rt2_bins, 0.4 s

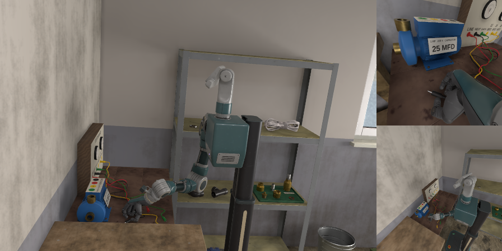R 469 80 8, 31 35 -88, 71 -70 -3, 12, tips 18 28 106, 17 66 108, 6 44 74, -10 40 66, -22 39 59. Base. Camera 414 1512 851, -13 -96 -24, -99 11 8

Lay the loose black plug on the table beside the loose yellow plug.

0 128 128 122 128 128 128 222 128 128 128 128 128 128 128 128 128 128 128 128 128 128 128 128 128 128
